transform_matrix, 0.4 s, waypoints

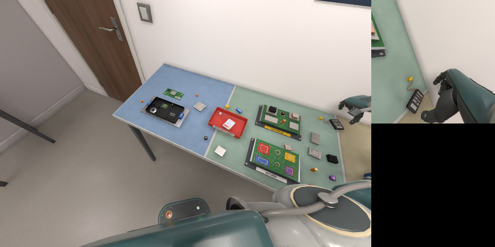R 352 -834 81, -8 -38 -92, 98 -22 0, 47, tips 15 4 125, 15 89 126, 6 44 74, -10 40 66, -21 39 60. Base. Head -11 57. Camera 120 -21 586, 54 -10 -84, -19 -98 -1
matrix: 0.200 0.976 -0.082 0.352 0.900 -0.216 -0.379 -0.834 -0.388 0.002 -0.922 0.081; gripper: 0.047; thumb: 0.015 0.004 0.125; index: 0.015 0.089 0.126; middle: 0.006 0.044 0.074; ring: -0.010 0.040 0.066; little: -0.021 0.039 0.060
base: 0.000 0.000 0.000
head: -0.191 0.986

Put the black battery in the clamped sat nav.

matrix: 0.245 0.965 -0.092 0.351 0.876 -0.261 -0.405 -0.840 -0.415 0.018 -0.910 0.054
